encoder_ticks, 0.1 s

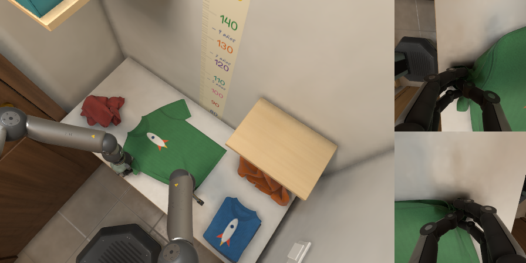R joints 76 3 -127 51 -52 12 -34, 583 -88 18, -3 1 -100, -100 0 3, 0, tips 0 -3 141, 23 -3 141, 0 14 146, -23 -1 142. L joints 77 27 -122 81 -51 -4 -35, 502 196 18, -3 -1 -100, 100 0 -3, 0, tips 0 1 140, 23 3 141, 0 -14 146, -23 1 141. Torso joints 866. Base. Camera 495 -212 1176, 28 21 -94, 62 -79 1
2908,2086,609,2631,1458,2182,1660,0,0,-3,141,23,-3,141,0,14,146,-23,-1,142,2921,2360,659,2968,1467,1998,1648,0,0,1,140,23,3,141,0,-14,146,-23,1,141,866,0,0,2048

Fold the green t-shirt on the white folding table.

2923,2104,619,2676,1450,2164,1674,0,0,16,128,23,-5,140,0,-6,139,-23,-5,140,2950,2367,646,3000,1463,2003,1668,0,0,-15,129,23,4,140,0,6,139,-23,4,140,865,0,0,2048
